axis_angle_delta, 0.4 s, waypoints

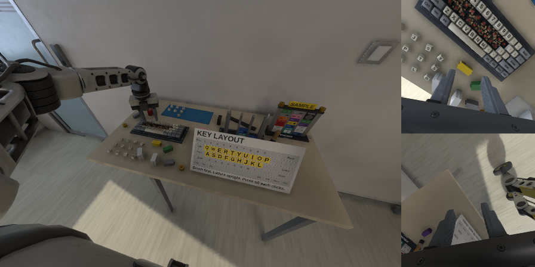R 299 -380 261, 0 0 -100, -94 35 0, 44. L 549 381 150, 0 0 -100, 47 -89 0, 44. Base. Head 14 45. Camera 118 20 556, 69 18 -71, 25 -97 0

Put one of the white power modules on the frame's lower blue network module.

right position: 0.1 0.0 0.0
left position: 0.1 0.0 0.0; rotation: 0.19 0.97 -0.15 0.1
base: -8.3 -0.1 1.6
